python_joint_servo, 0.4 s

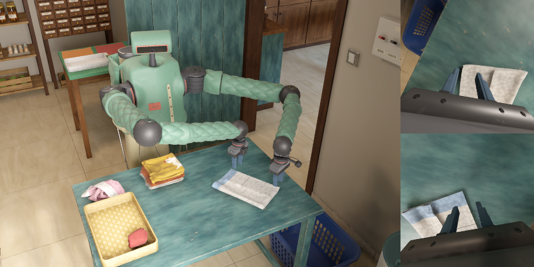R joints 101 6 -106 106 -84 73 -102, 587 217 49, 0 0 -100, -33 94 0, 39. L joints 83 52 -85 100 85 -90 -113, 804 308 52, 0 0 -100, 34 -94 0, 39. Torso joints 564. Base. Camera 1937 -736 1282, -74 40 -54, 48 87 -1
right.servo_j([1.769, 0.106, -1.855, 1.858, -1.460, 1.267, -1.775])
right.gripper.move(0.039)
left.servo_j([1.441, 0.913, -1.477, 1.746, 1.481, -1.567, -1.967])
left.gripper.move(0.039)
torso.move(0.564)
base.move(0.000, 0.000, 0.000)

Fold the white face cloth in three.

right.servo_j([1.772, 0.105, -1.859, 1.859, -1.463, 1.275, -1.798])
left.servo_j([1.449, 0.922, -1.491, 1.756, 1.490, -1.545, -1.948])
torso.move(0.563)
